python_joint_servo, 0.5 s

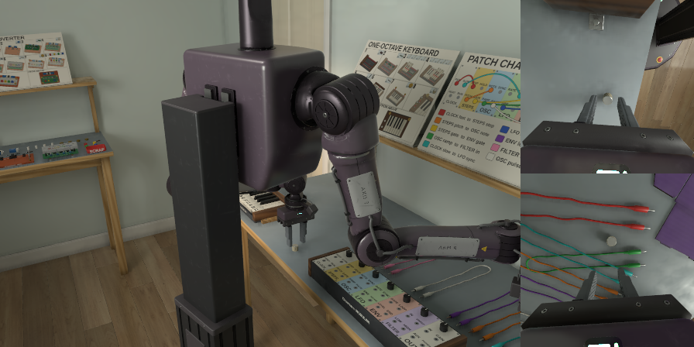R joints 8 5 37 79 21 -88 16, 398 -502 61, 1 0 -100, -96 -26 -1, 38. L joints -17 7 -5 103 -45 -83 -53, 332 174 37, 0 0 -100, -97 25 0, 38. Torso joints 890. Base. Camera -609 -791 804, 60 71 -37, 76 -65 -4
right.servo_j([0.146, 0.086, 0.654, 1.385, 0.375, -1.537, 0.271])
right.gripper.move(0.038)
left.servo_j([-0.298, 0.121, -0.080, 1.794, -0.784, -1.444, -0.931])
left.gripper.move(0.038)
torso.move(0.890)
base.move(0.000, 0.000, 0.000)

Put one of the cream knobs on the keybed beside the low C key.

right.servo_j([0.271, 0.202, 0.764, 1.108, 0.300, -1.428, 0.224])
left.servo_j([-0.300, 0.121, -0.078, 1.795, -0.786, -1.443, -0.932])
